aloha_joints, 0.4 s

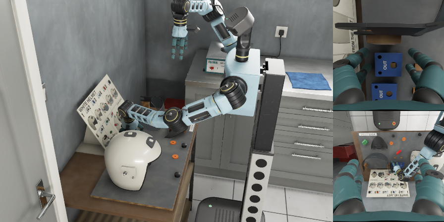R joints 146 6 -100 74 145 -103 -20, 348 31 534, 0 0 -100, 0 100 0, 112, tips 19 -66 131, 19 66 131, -19 66 131, -19 -66 131. L joints 59 13 -61 48 -108 74 -155, 587 75 50, 0 -35 -94, -100 0 0, 75, tips 19 46 131, 19 -46 131, -19 -46 131, -19 46 131. Torso joints 790. Base. Camera 64 1630 1189, 18 -84 -52, -98 -21 1
[1.021, 0.233, -1.061, 0.840, -1.882, 1.299, -2.706, 0.67, 0.019, 0.046, 0.131, 0.019, -0.046, 0.131, -0.019, -0.046, 0.131, -0.019, 0.046, 0.131, 2.554, 0.103, -1.737, 1.289, 2.527, -1.797, -0.357, 1.00, 0.019, -0.066, 0.131, 0.019, 0.066, 0.131, -0.019, 0.066, 0.131, -0.019, -0.066, 0.131, 0.790, 0.000, 0.000, 0.000]

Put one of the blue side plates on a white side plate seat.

[1.012, 0.206, -1.066, 0.774, -1.880, 1.265, -2.744, 0.68, 0.019, 0.046, 0.131, 0.019, -0.046, 0.131, -0.019, -0.046, 0.131, -0.019, 0.046, 0.131, 2.554, 0.103, -1.737, 1.289, 2.527, -1.797, -0.357, 1.00, 0.019, -0.066, 0.131, 0.019, 0.066, 0.131, -0.019, 0.066, 0.131, -0.019, -0.066, 0.131, 0.790, 0.000, 0.000, 0.000]
